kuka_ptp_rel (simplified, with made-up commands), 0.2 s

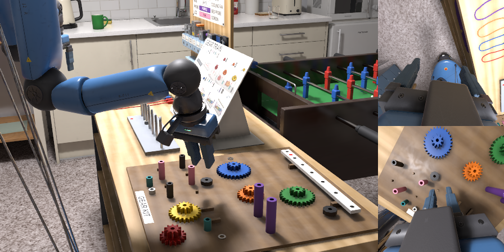R joints 51 -7 111 20 -98 -72, 345 -423 99, 32 15 -94, 42 -91 0, 25. L joints 50 12 101 0 -113 -13, 349 538 154, 0 0 -100, 60 -80 1, 94. Torso joints 768. Base. Camera -214 -1207 524, 52 78 -34, 83 -56 -3

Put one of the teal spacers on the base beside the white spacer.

R: PTP_REL {A1 7.87, A2 4.04, A3 -5.51, A4 0.86, A5 -2.76, A6 -11.11}
